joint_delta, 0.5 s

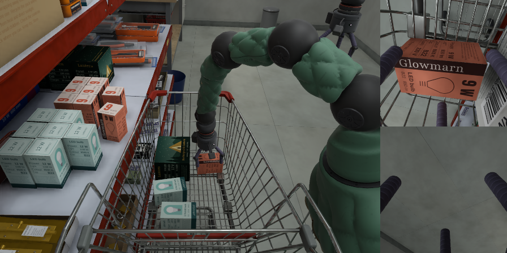R joints -31 34 6 92 -20 60 43, 493 55 1091, 0 0 -100, 0 100 0, 102. L joints 47 48 38 63 -24 22 14, 409 467 631, 2 -11 -99, -64 76 -9, 102. Torso joints 265. Camera -471 515 1474, 80 3 -60, 6 -100 2

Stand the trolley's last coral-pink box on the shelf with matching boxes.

L506566491451492490503501
